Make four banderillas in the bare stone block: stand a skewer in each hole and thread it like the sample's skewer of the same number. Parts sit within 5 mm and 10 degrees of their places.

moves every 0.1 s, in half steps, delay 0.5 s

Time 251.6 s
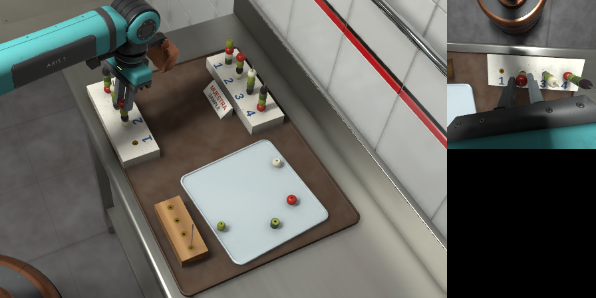C552 R456756476484598486432500573022

hold
hold
R504492502
R515480512
R529464520
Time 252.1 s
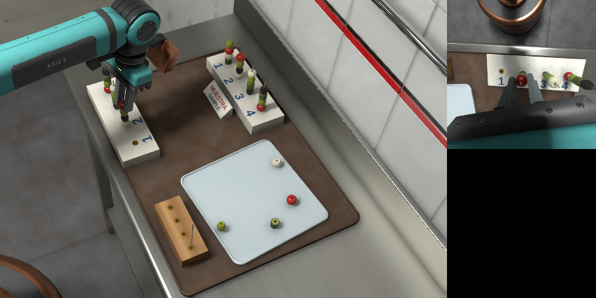C552 R456757476484598486432500573032

R542448526
R553444505
R560448468
R562462425502500499497
R556474393
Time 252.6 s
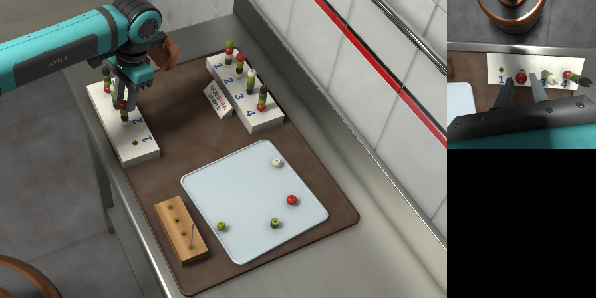C552 R457755477484598486432500573032

R551484377499500498497
R548490372
R547494370499500498497
R546494369
